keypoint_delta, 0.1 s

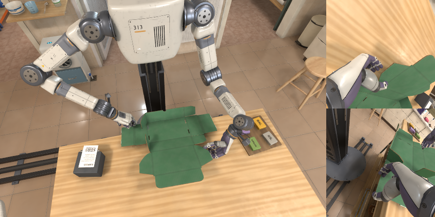R -257 950 543, -14 99 -2, 98 14 11, 58, tips 15 11 125, 24 84 125, 6 83 125, -10 40 66, -21 39 60. L 189 878 338, -94 30 -13, -33 -86 38, 44, tips 15 -17 125, 21 -76 125, 4 -76 125, -12 -77 122, -28 -79 109. Base. Camera 1762, -3 82 56, 100 4 0

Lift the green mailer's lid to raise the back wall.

R500501499496499500505500501t500500500i500500500m500502500r500500500l500500500 L470505485499487522493496516t500500500i500500500r500501500 B500500500
